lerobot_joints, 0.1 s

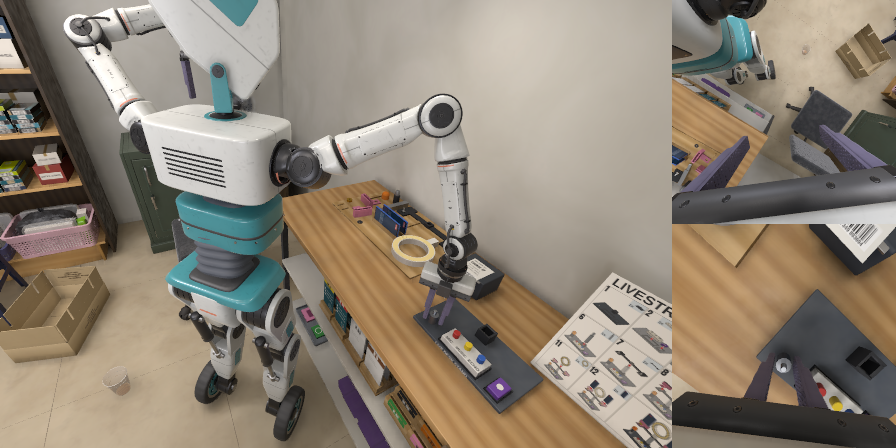R joints -29 126 -75 105 -136 -24 65, 74 -626 37, 0 0 -100, -13 -99 0, 33. L joints -11 135 45 99 -40 104 -141, 339 282 472, 0 0 -100, 0 100 0, 128. Torso joints 397. Base. Camera -567 -517 720, 79 25 -56, 35 -94 6
{"right_j1.pos": -29.0, "right_j2.pos": 125.9, "right_j3.pos": -74.8, "right_j4.pos": 104.7, "right_j5.pos": -135.7, "right_j6.pos": -23.7, "right_j7.pos": 65.2, "right_grip.pos": 26, "left_j1.pos": -10.9, "left_j2.pos": 134.6, "left_j3.pos": 45.1, "left_j4.pos": 99.4, "left_j5.pos": -40.3, "left_j6.pos": 104.1, "left_j7.pos": -141.2, "left_grip.pos": 100, "t1.pos": 397.1, "forward.pos": 0.0, "left.pos": 0.0, "turn_left.pos": 0.0}

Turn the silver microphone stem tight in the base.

{"right_j1.pos": -26.3, "right_j2.pos": 125.0, "right_j3.pos": -75.3, "right_j4.pos": 104.0, "right_j5.pos": -142.0, "right_j6.pos": -22.5, "right_j7.pos": 43.9, "right_grip.pos": 26, "left_j1.pos": -10.9, "left_j2.pos": 134.6, "left_j3.pos": 45.0, "left_j4.pos": 99.7, "left_j5.pos": -40.4, "left_j6.pos": 103.9, "left_j7.pos": -141.2, "left_grip.pos": 100, "t1.pos": 398.7, "forward.pos": 0.0, "left.pos": 0.0, "turn_left.pos": 0.0}
